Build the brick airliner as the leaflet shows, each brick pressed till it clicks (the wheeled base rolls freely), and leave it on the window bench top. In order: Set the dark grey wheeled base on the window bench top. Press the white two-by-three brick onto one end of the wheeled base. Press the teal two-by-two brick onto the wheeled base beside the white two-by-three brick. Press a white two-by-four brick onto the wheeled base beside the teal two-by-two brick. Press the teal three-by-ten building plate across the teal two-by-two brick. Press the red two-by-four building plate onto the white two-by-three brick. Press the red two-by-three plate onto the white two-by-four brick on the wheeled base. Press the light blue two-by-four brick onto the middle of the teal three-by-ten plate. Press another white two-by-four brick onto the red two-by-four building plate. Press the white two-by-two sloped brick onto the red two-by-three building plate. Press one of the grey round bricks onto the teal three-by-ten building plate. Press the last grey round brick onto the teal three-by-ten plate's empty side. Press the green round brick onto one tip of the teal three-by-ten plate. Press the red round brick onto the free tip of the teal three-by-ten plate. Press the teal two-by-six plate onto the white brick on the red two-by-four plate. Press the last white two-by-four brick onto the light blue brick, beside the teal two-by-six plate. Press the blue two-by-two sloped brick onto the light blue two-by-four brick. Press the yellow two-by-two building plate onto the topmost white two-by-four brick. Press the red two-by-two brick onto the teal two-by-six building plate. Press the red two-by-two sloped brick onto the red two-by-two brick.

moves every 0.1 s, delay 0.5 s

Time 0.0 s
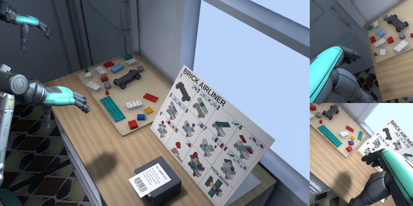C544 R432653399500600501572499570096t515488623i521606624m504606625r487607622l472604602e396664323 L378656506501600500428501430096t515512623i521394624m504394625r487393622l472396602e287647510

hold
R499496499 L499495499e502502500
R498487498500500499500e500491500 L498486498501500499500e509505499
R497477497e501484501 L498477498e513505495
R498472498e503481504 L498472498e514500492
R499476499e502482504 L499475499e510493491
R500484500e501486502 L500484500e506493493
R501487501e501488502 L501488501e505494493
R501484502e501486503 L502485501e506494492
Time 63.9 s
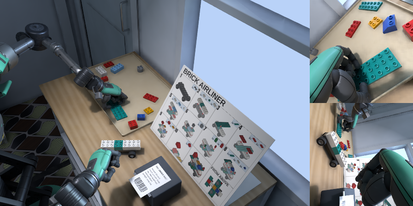C544 R470687378559571539481465592000t521544580i517548625m506544575r490540566l478539560e388682284 L457720475500600500412500452020t516478606i517430607m506456573r490460565l479461559e373661523

Lm500500497l500500498
L500501500m500500497r500499497l500500498
L500499500
L500489499m500500497r500499498l500499498
L501477496500501500500
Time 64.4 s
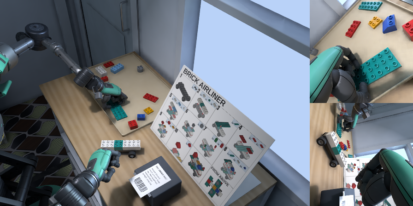C544 R470687378559571539481465592000t521544580i517548625m506544575r490540566l478539560e388682284 L457720475500600500412500452019t516477607i517430607m506456568r490460561l479460555e373661523

L503467485500504500500m500499498r500499498
L505465472500507500500
L509471457500510500500
L512480447500512500500r499499499l500499499e538496481
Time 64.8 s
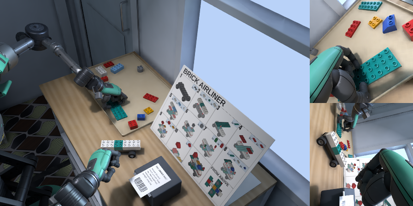C544 R470688378559571539481465592000t521544580i517548625m506544575r490540566l478539560e388682284 L457718475500600500412500452019t516477607i517430607m506456565r490459558l479460553e373661523

L512489441500513500500e542497475
L512495440500514500500e541500471
L512499439500514500500e539503469
L512500440500514500500e536502467
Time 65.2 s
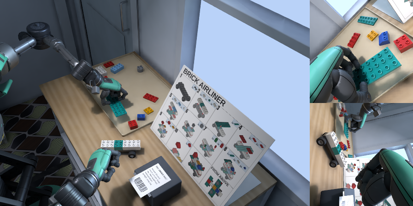C544 R470687378559571539481465592000t521544580i517548625m506544575r490540566l478539560e388682284 L458706467500600500409500458019t516477607i517430607m506455563r490458556l478459552e376659522

L511500444499513500500e531502468
L509500451499511499500e525502470
L507505464499508499500e517503478
L504508477499506499500
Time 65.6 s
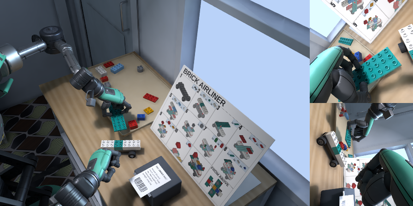C544 R470687378559571539481465592000t521544580i517548625m506544575r490540566l478539560e388682284 L464702439499600500402500479019t516477607i517430607m506455563r490457556l478458551e397659509

L502507490500503500500
hold
hold
hold
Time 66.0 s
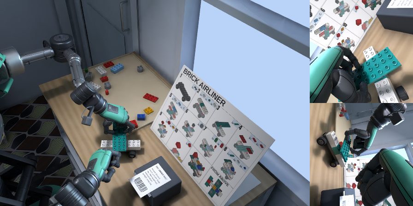C544 R471687378559571539481465592000t521544580i517548625m506544575r490540566l478539560e388682284 L468703419500600500400500495019t516477607i517430607m506455563r490457556l478458551e408659496

hold
L499500500499501500500
L499502499499503499500
L500503499
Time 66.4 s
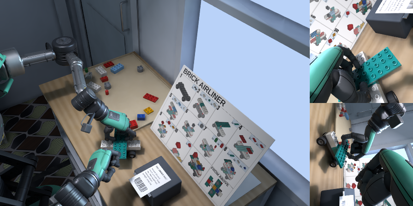C544 R470687378559571539481465592000t521544580i517548625m506544575r490540566l478539560e388682284 L469705416499600501400499498019t516477607i517430607m506455563r490457556l478458551e410660494

L500502500500501500500
L500501500
L500501500
L500501500
L499501500
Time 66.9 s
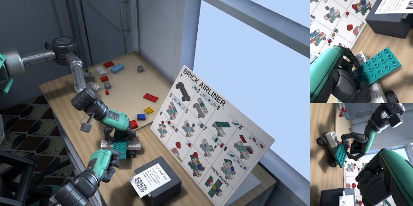C544 R470687378559571539481465592000t521544580i517548625m506544575r490540566l478539560e388682284 L469705416500600500400500500019t516477607i517430607m506455563r490457556l478458551e409661495

L499501499
L500501499
L500501500
L500501501
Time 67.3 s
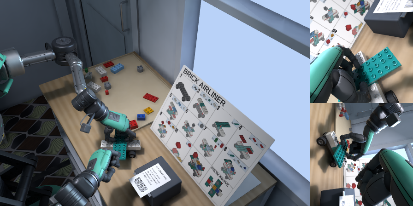C544 R470687378559571539481465592000t521544580i517548625m506544575r490540566l478539560e388682284 L469706416500600500400500500019t516477607i517430607m506455563r490457556l478458551e409661495

hold
hold
L500501500
hold
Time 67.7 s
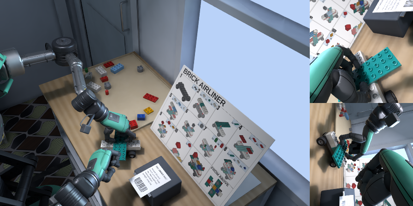C544 R470687378559571539481465592000t521544580i517548625m506544575r490540566l478539560e388682284 L469707415500600500400500500019t516477607i517430607m506455563r490457556l478458551e409661495

hold
hold
L500504500t500491496
L500507500
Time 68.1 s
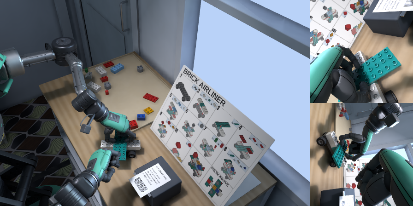C544 R470687378559571539481465592000t521544580i517548625m506544575r490540566l478539560e388682284 L469707416500600500400500500019t517477607i517430607m506455563r490457556l478458551e409661495

L499510500
L499512500
L499515500
L500515500
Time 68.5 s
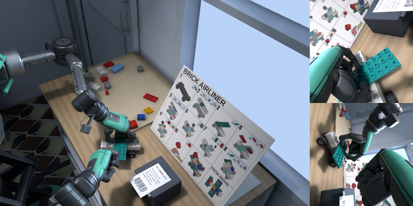C544 R470687378559571539481465592000t521544580i517548625m506544575r490540566l478539560e388682284 L469707416500600500400500500019t517477607i517430607m506455563r490457556l478458551e409662495

L499515500t501491498
L499514500
L499507500
L499500500
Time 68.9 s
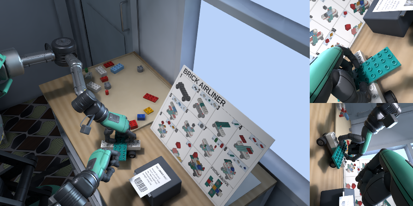C544 R470687378559571539481465592000t521544580i517548625m506544575r490540566l478539560e388682284 L469708416501600499400501500020t516477606i517429606m506455563r490457556l478458551e409662495

L499499500
hold
hold
hold
